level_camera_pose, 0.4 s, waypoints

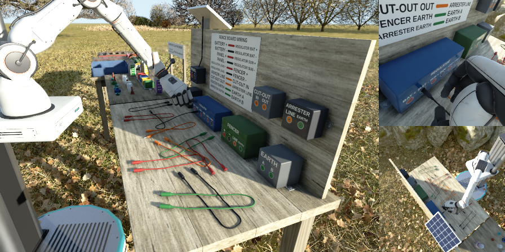R -22 418 1194, 25 93 26, 68 2 -73, 9, tips 24 45 155, 25 89 157, 9 62 105, -14 57 93, -31 55 85. Base. Camera 495, 0 42 91, 100 0 0
R495604549525593526568502427009t500500500i500500500m500500500r500500500l500500500 B500500500

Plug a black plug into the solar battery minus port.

R477602551512593535593502463009i500500499m500501500r500501499
